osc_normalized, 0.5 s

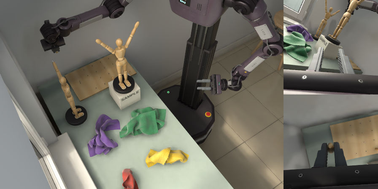R 564 -553 1087, -20 -33 -92, -87 50 1, 13. L 193 150 911, 64 -76 12, -72 -54 43, 30. Base. Camera 1169 479 2207, -46 -35 -82, -59 81 -2

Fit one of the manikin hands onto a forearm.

[0.407, 0.214, 0.567, 0.239, -0.125, 0.150, 0.86, 0.000, 0.000, 0.000, 0.000, 0.000, 0.000, 0.46, 0.000, 0.000, 0.000]
